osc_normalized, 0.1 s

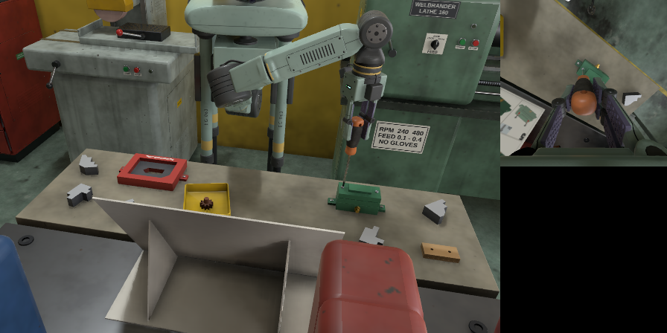R 612 277 1128, 0 0 -100, -41 91 0, 31. Base. Camera 1521 4 1594, -84 2 -54, 0 100 3

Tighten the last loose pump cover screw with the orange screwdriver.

[-0.005, 0.003, -0.001, 0.000, 0.001, 0.322, 0.64, 0.000, 0.000, 0.000]
